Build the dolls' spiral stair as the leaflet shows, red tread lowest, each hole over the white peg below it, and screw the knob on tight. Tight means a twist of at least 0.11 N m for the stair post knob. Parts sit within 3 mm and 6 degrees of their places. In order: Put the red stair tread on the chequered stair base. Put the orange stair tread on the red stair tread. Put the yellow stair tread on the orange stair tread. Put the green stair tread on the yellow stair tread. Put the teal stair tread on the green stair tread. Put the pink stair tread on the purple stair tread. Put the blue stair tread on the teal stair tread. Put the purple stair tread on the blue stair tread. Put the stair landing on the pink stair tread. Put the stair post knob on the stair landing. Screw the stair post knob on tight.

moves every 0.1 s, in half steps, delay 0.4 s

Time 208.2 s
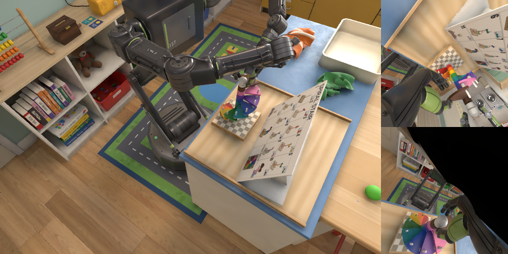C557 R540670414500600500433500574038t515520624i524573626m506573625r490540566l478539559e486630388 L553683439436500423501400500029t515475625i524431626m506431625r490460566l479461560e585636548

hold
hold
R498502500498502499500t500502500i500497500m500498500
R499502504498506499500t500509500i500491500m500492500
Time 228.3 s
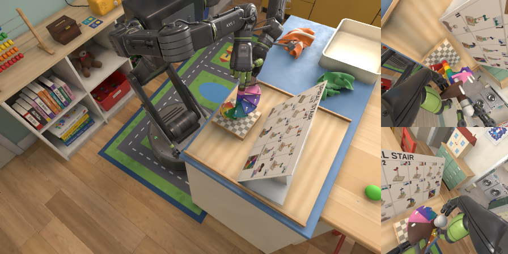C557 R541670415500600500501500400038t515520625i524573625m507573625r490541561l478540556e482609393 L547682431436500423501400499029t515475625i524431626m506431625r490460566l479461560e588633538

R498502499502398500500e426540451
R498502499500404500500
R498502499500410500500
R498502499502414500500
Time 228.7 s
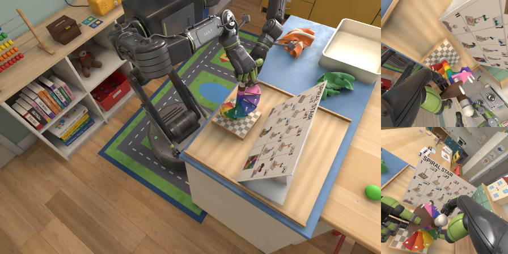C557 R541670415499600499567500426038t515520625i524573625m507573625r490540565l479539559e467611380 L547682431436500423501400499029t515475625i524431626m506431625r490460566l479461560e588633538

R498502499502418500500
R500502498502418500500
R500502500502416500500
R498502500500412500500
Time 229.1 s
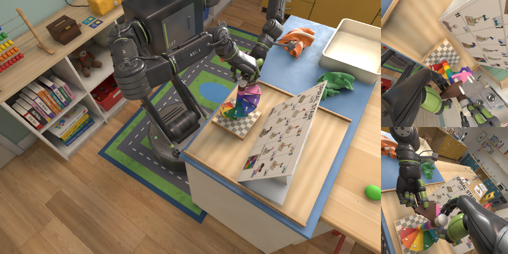C557 R540670415499600498600501501038t515520625i524573625m507573625r490540566l479539560e454620371 L547682431436500423501400499029t515475625i524431626m506431625r490460566l479461560e588633539

R498502500500404500500
R498502500500396500500
R498502500500392500500
R498502500498390500500e594498553
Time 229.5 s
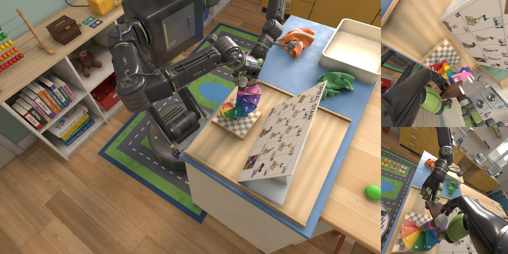C557 R541670415500600499581500559038t515520625i524573625m507573625r490540566l479539560e454630369 L547682431436500423501400499029t515475625i524431626m506431625r490460566l479461560e588633539

R496502501498390500500
R496500501498392500500e583462566
R498502500498392500500e574438572
R498500500496396501500e561418578
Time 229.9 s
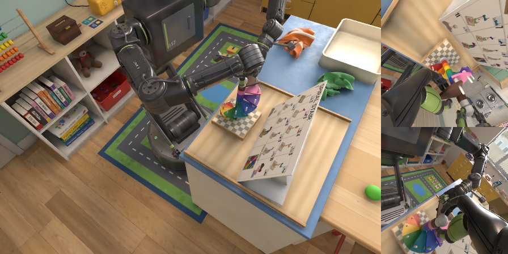C557 R541671414500600500519500598038t515520625i524573625m507573625r490540566l479539560e469638375 L547682431436500423501400499029t515475625i524431626m506431625r490460566l479461560e588633539

R498502500496406501500e545410580
R498498499498418499500e532412577
R495498497498444499500e517444551
R495500497498476500500
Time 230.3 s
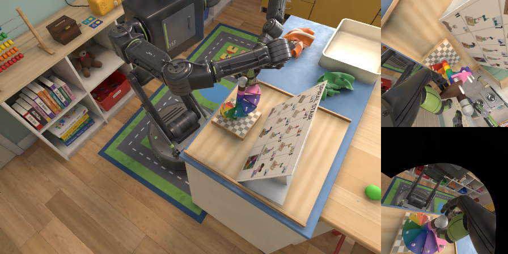C557 R541670415500600501441500581038t515520625i524573625m507573625r490540566l479539560e486631388 L547682431436500423501400500029t515475625i524431626m506431625r490460566l479461560e588633539

hold
hold
R500502500500504500500t500503500i500498500m500497500
R501502504500508498500t500509500i500492500m500492500
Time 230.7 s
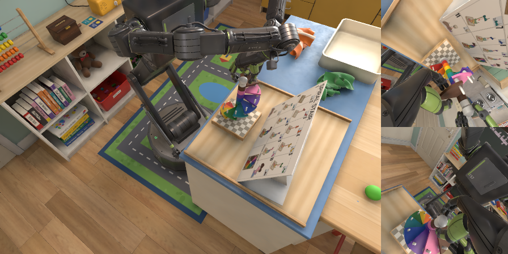C557 R541670415501600499406501534038t515520625i524573625m507573625r490540566l479539560e493615402 L547682431436500423501400500029t515475625i524431626m506431625r490460566l479461560e588633538

R499502504500516498500t500506499i499498500m500497499r500500499
R496500501500528500500t499504500i500497500m500496500r499500500e493516481
R496500499500560500500m500499500e480538453
R495502497500592498500t500507499i500496500m499496500r500500499l500500499e460540430
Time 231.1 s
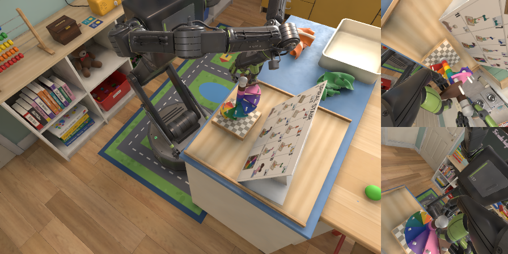C557 R541670414500600499406500533037t516520625i524573625m507572625r490540566l479539560e493615403 L547683431436500423501400499029t515475625i524431626m506431625r490460566l479461560e588633538

R495502497501606498500t502512497i499494499m499495498r500500497l500500497
R496500499501608498500t502515496i499493498m499493497l501500497
R496500499502610500500t502513496m500493497r500500497e418514428
R496500501502610500500t502514496i499492498m500492497r500500497l501501497
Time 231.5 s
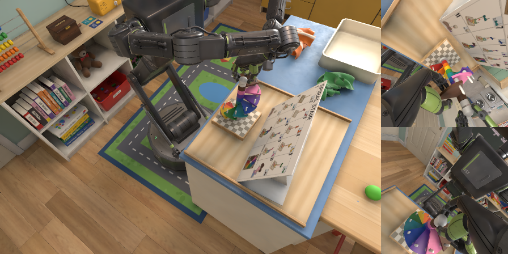C557 R541670415500600499417501556027t514525625i524568625m507567625r490540566l479539560e491619398 L547682431436500423501400500029t515475625i524431626m506431625r490460566l479461560e588633538

R496498501501610498500m500492498
R496498501501610498500r500500497
R497498503501606498500r500501497l500500498
R497498503500600498500e435424504
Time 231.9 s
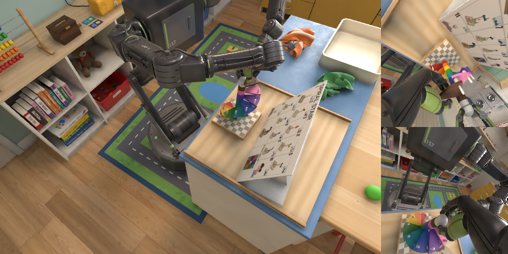C557 R541671414500600498482502598024t514528624i524567625m506566625r490540563l479539557e476623382 L547682431436500423501400499029t515475625i524431626m506431625r490460566l479461560e588633538

R497498503500590498500
R497498503501582498500r500501498l500501498e474396544
R499500504500576498500
R499500504500572498500
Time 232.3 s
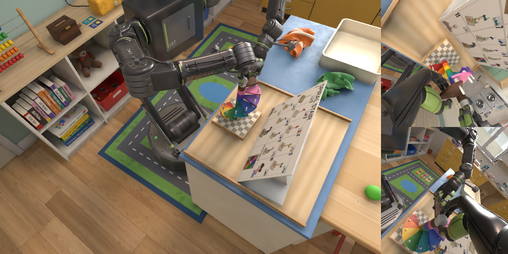C557 R541670414500600499560501580024t514527624i524566625m506566625r490540559l479540554e458617373 L547682431436500423501400499029t515475625i524431626m506431625r490460566l479461560e588633539

R499500504500572498500r500501499l500501499e525378632
R499500504500570498500
R497500503498572500500
R496500501498576500500e539452630
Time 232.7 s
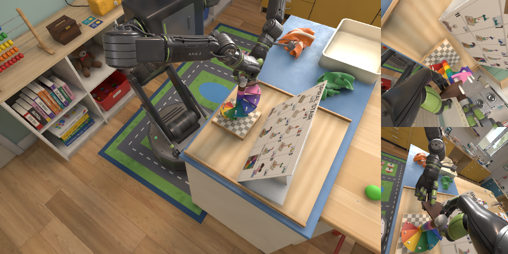C557 R541670414500600500595500530024t513527624i524566625m506565625r490541557l478541552e452596382 L547682431436500423501400499029t515475625i524431626m506431625r490460566l479461560e588633539

R496500501500580500500e532484570
R498500500500590498500e532508521
R498500499498602499500e544526495
R498498500498610500500e559540479
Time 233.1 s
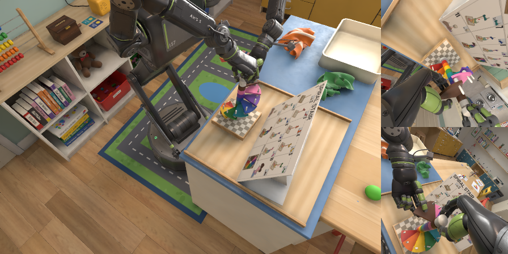C557 R541669415500600500597500478023t513527624i524566625m506565625r490542556l478542551e458573413 L547682431436500423501400499029t515475625i524431626m506431625r490460566l479461560e588633539

R500498502500610500500e569554470
R500498502500608500500t504515496r499501500e572568465
R498498500500608500500e571580462
R498500499500610500500e568592460
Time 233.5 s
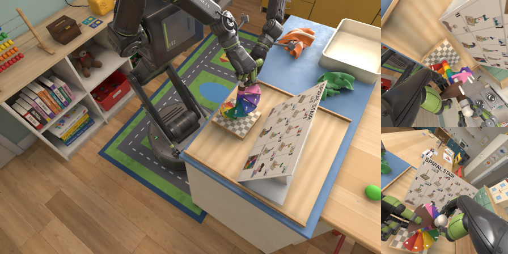C557 R541669415501600500570500428024t513527624i524566625m506565625r490542556l478542551e466574421 L547683431436500423501400499029t515475625i524431626m506431625r490460566l479461560e588633538

R498500499500610500500e563600462
R495500497500608502500e553604464
R495500497500602502500
R495500497500564502500
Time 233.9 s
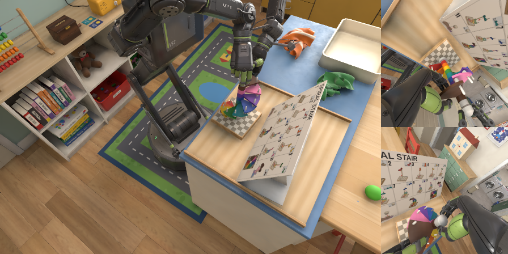C557 R541669415501600500495500400024t513527624i524566625m506565625r490542556l478542551e481588414 L547683431436500423501400499029t515475625i524431626m506431625r490460566l479461560e588633538

R495500497500524500500
hold
hold
L498502500500502500500
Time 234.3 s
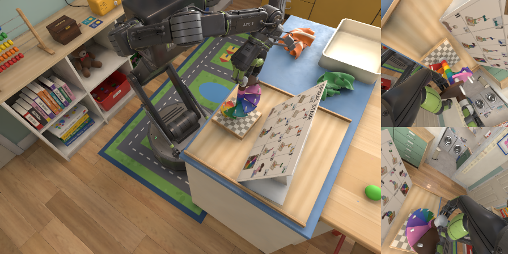C557 R541670415501600500424501435024t514527624i524566625m506565625r490543556l478542551e492608407 L547682431436500423501400499029t515475625i524431626m506431625r490460566l479461560e588633538

L500502502500504500500
L505500503500506500500
L505500503500506500500
L504500501500508500500
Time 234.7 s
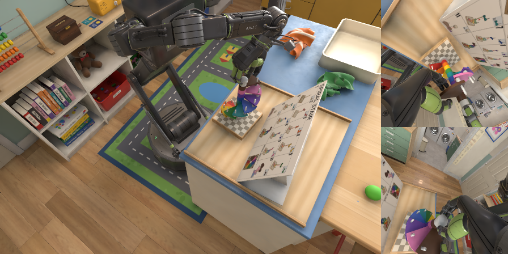C557 R541670415501600500413501451024t514527624i524566625m506565625r490543556l478542551e493609407 L547682431436500423501400499029t515475625i524431626m506431625r490460566l479461560e588633538

L504502501500508498500
L502502501500506498500
L502502501500504500500
L502500501500504500500
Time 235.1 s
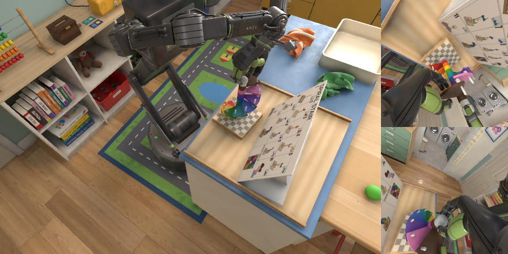C557 R541670415501600500413501451024t514527624i524566625m506565625r490543556l478542551e493609407 L548682432433500425501400499029t515475625i524431626m506431625r490460566l479461560e588634539

hold
hold
hold
R499502504498498500500t501507498i499497499m500497498 Lt500494500i500506500m500504501
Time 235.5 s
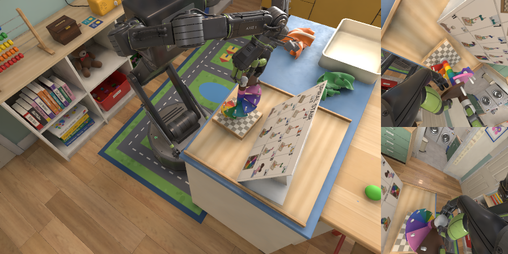C557 R541670415501600500413501451024t514527624i524566625m506565625r490543556l478542551e493609407 L550683432430500429501400499029t515475625i524431626m506431625r490460566l479461560e588635538

R502502508498494500500t500501500i500499500m500499500
R501502506500486500500t500498500i500502500m500502500 Lt500494500i500507500m500505500
R499502502500472500500t500496500i500504500m500504500e498506492 Lt500495500i500507500m500506500
R498502500500438500500t500494500i500506500m500508500r500499502l500499501e488506476 Lt500495500i500506500m500506500
R498502500500404500500i500506500m500508500r500499504l501498505e477508458 L498502500t500495500i500507500m500505500
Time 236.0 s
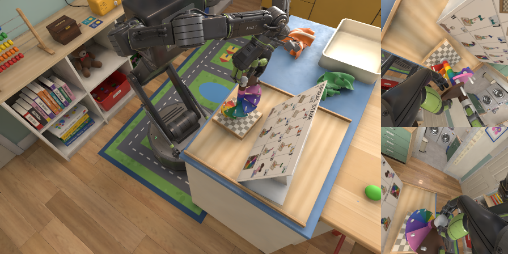C557 R542670415501600500413501450024t514526624i524566625m506565625r490543556l478542551e493609407 L550682432429500429501400500027t515474625i524432626m506432625r490460566l479461560e588635538

R496500501500390500500t501498500i500503500m500504500l500499504 Lt500495500i500507500m500506500
R496500501500388500500r500499506l501498504 Lt500497500i500507500m500506500
R496500501500388500500l501499504e443472454 Lt500500499i500504499m500506499
R496500501500388500500r500499504l501499504 Lt500496499i499505498m500501499
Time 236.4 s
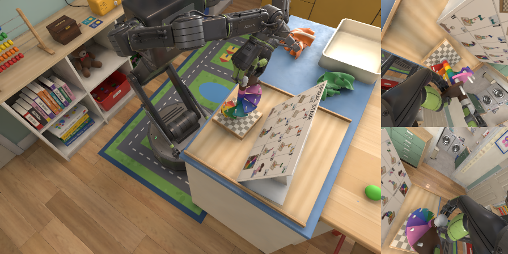C557 R542670416500600500429500430032t514523624i524570625m506570625r490542556l478541551e492610405 L550682432429500429501400500012t515467625i524441626m506439626r490460566l479461560e588635538

R496502499500388500500r500499503 Lt501489497i499505498m500502498r500500499l500500499
R496502499500388500500r500500502 Lt501483495i499506498m499504498r500500497l500500497
R496502499500388500500r500500501 Lt502480493i498507497m499505497
R496502499500390500500 Lm499504498r500500497
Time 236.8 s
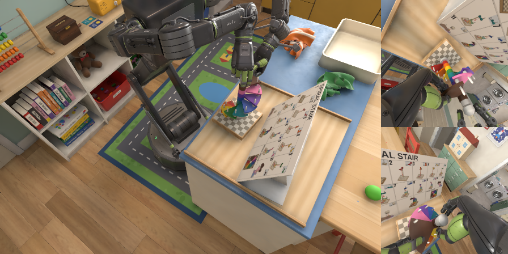C557 R542670416500600500505500400038t515520624i524573625m506574625r490541563l479539556e483607395 L550682432429500429501400500005t515466625i524447626m506446626r490460566l479461560e588635538

R498502499502398500500l500500501e428540450 Lt502482494m500504498r500500497l501500497
R498502499502406500500 Li498508497
R498502499502412500500 Lr500500497
R498502499502416500500 Lr500500497l500500498
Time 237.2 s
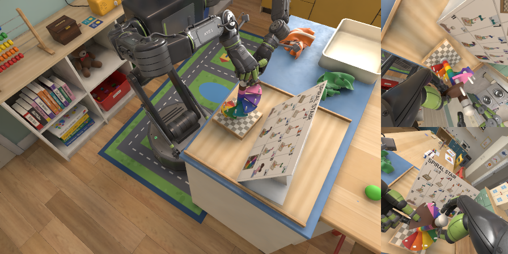C557 R542670416499600499571500430038t515521624i524573625m506574625r490540566l479539559e467610380 L550683432429500429501400499003t515465625i524449626m506447624r490460565l479461558e588635538

R498502499502416500500
R498502499502414500500 Lr500499497l500499498
R498502499500412500500
R498504500500406500500
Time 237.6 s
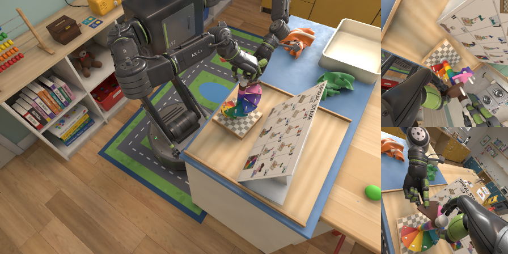C557 R542670416500600499600501506038t515521624i524573625m506574625r490540566l478539560e455619372 L550683432429500429501400499002t515465625i524449626m506447624r491460561l480461555e588635539

R498502500500396500500 Lr499499499l500499499
R498502500500390500500
R498502500500388500500
R498502500498386500500e596492562 Lr500499499l500499499
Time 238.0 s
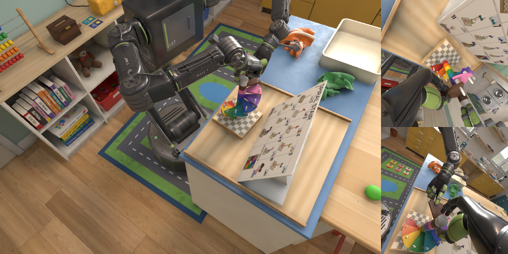C557 R542671416500600499582500558038t515521624i524573625m506574625r490540566l478539560e456631370 L550683432429500429501400499002t515465625i524449626m506447624r491460558l479460552e588635539

R498502500498386500500e592468572
R496500501498404500500e572458564
R496500501498448500500
hold
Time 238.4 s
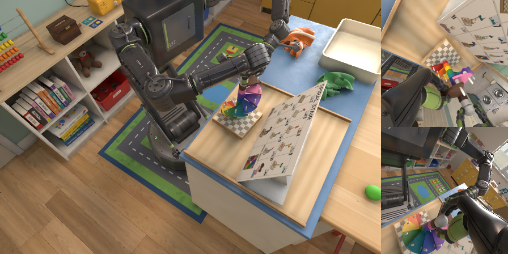C557 R542671416500600500518500598038t515521624i524573625m506574625r490540566l478539560e473638377 L550683432429500429501400499002t515465625i524449626m506447624r490459557l479459551e588635539

hold
hold
Rt500503500i500497500m501496500
R500502500t500512500i500488500m501488500
